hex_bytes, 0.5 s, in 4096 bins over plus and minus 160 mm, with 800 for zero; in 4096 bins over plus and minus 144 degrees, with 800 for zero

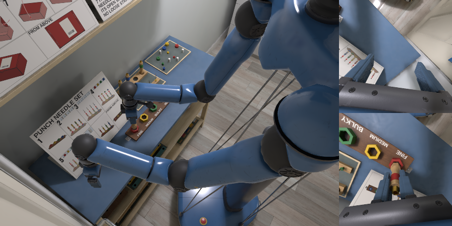R -148 1029 638, 0 100 0, 13 0 -99, 21. L -243 927 335, 0 100 0, -1 0 -100, 94. Base. Camera 1143, 2 84 55, 100 -3 0

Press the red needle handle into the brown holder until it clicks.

80681592A800800800FFC800800800800800800000800800800
